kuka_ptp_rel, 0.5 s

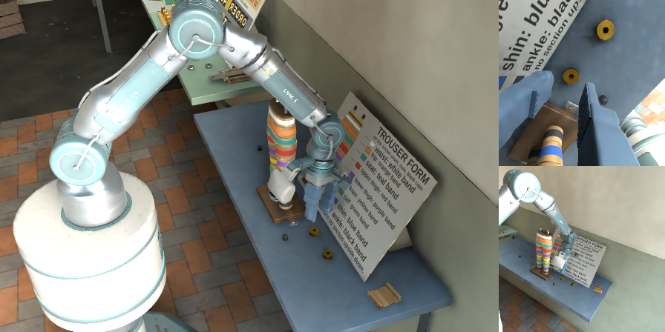R joints 21 39 100 -5 46 -121, 527 -205 74, -12 -2 -99, -96 -25 13, 36. Torso joints 109. Base. Camera -8 -1138 1041, 29 74 -60, 92 -39 -4

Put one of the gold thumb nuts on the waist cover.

PTP_REL {A1 0.07, A2 2.20, A3 0.10, A4 -0.30, A5 -2.27, A6 0.23}
